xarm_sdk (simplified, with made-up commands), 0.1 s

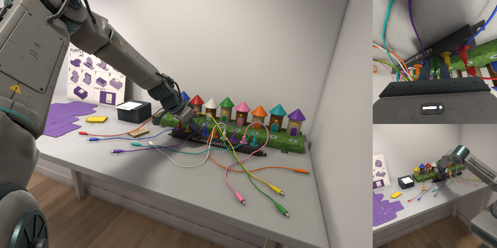R 731 -76 902, 44 -45 -77, 71 70 -1, 22. Base. Camera -2 -196 1228, 90 19 -38, 22 -98 3
arm.set_servo_cartesian([731.1, -76.4, 902.1, -179.6, 39.5, 134.9])
arm.set_gripper_position(172)
base.move(0.0, 0.0, 0.0)

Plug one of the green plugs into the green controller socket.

arm.set_servo_cartesian([731.0, -76.3, 901.6, -179.6, 39.5, 135.0])
